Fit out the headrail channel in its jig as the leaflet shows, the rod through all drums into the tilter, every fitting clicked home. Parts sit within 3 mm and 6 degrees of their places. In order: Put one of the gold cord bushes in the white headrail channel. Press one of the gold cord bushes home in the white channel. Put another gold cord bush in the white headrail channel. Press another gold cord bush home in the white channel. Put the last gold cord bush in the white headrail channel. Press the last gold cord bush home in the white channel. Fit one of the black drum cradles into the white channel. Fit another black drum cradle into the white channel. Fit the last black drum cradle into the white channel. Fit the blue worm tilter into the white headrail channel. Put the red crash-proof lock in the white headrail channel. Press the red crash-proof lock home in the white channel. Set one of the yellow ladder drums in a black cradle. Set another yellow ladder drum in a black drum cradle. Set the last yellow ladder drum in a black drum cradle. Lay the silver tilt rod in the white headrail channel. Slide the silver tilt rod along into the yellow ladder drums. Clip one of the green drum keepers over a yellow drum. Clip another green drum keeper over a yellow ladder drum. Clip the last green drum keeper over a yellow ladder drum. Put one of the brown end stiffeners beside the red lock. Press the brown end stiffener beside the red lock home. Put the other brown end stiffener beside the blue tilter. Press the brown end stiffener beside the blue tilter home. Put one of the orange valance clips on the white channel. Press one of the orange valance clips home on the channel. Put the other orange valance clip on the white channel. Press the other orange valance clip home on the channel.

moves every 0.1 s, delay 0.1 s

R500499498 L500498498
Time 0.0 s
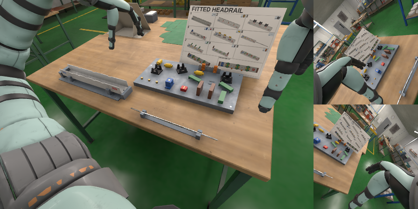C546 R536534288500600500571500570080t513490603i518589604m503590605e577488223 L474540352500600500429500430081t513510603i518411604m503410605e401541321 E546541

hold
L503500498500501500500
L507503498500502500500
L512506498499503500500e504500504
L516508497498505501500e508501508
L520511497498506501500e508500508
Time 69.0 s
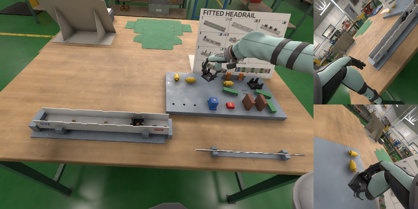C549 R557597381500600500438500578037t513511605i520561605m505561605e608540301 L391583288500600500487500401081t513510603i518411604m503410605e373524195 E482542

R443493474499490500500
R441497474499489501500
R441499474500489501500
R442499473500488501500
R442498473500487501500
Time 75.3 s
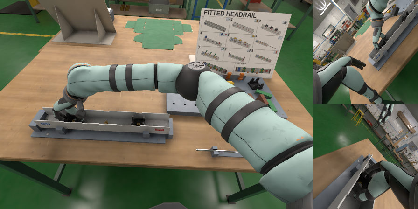C549 R429611325501600501400500502042t512508605i520563605m505563606e525558318 L392583288500600500487500401081t513510603i518411604m503410605e374524195 E482542

R501483499i500509500m500509499
R504470500t500501500i500505500m500505499
R519465504500501500500t501500500i500504500m500504500
R536468510500503500500m500502500
R552479515500506500500
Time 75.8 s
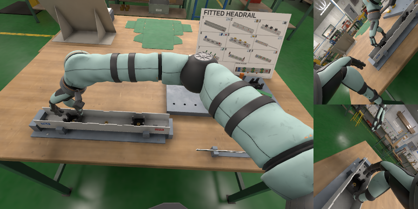C549 R435599326500600501400500504053t513506605i520571606m506572605e534549322 L392583288500600500487500401081t513510603i518411604m503410605e374524195 E482542

R562491518500509500500e557488511
R565498518499511500500
R565499518499512499500t500501500
R564499518499514499500
R565499518499514499500
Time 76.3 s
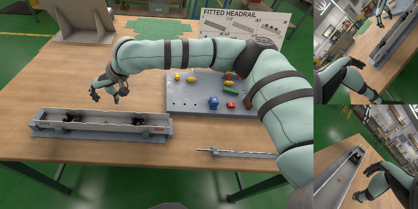C549 R468595336500600502403499523054t513506605i520572606m506573605e567544323 L391583288500600500487500401081t513510603i518411604m503410605e373524195 E482542

R566500518499514499500
R565500518499515500500
R565500518499516500500
R565499519499517499500
R565499519500517499500
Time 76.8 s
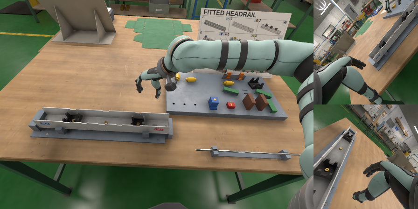C549 R499595346499600501412499548054t513506605i520572606m506573605e591541315 L391583288500600500487500401081t513510603i518411604m503410605e373524195 E482542

R565500518500517499500
R565500518499516499500e530488471
R564499518500516500500e525486471
R563499518500517500500
R563499518500517499500
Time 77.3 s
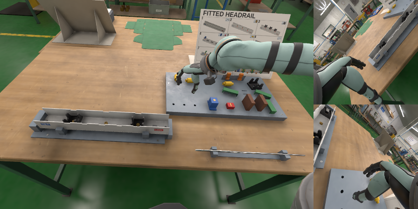C549 R538595358500600501434499575054t513506605i520572606m506573605e612534295 L391583288500600500487500401081t513510603i518411604m503410605e373524195 E482542

R563498518500516499500
R564499518500516499500
R564498518500515500500
R563498518500514500500
R562499518500514499500
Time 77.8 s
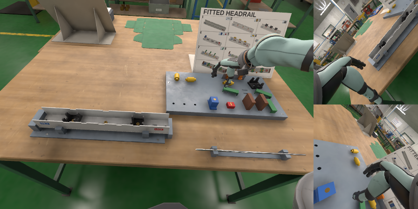C549 R574595368499600500459500591054t513506605i520572606m506573605e619531285 L391583288500600500487500401081t513510603i518411604m503410605e373524195 E482542

R563499518500514499500
R562499518500513499500
R560499517501511499500
R554502515501509499500
R546506513500508499500
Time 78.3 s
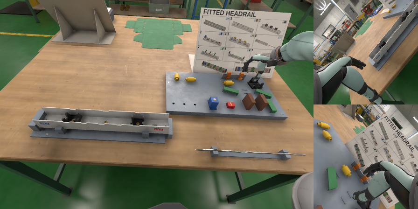C549 R608595378500600500482500598054t513506605i520572606m506573605e619534286 L391583288500600500487500401081t513510603i518411604m503410605e373524195 E482542

R532512509500505499500
R518516504
R507510501501501500500
hold
hold
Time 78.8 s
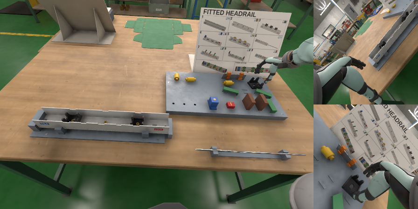C549 R621601382499600500489500599054t513506605i520572606m506573605e617538289 L391583288500600500487500401081t513510603i518411604m503410605e373524195 E482542

R500498499500500499500
hold
R499500499
R498507499e498501503
R498513500e497504505
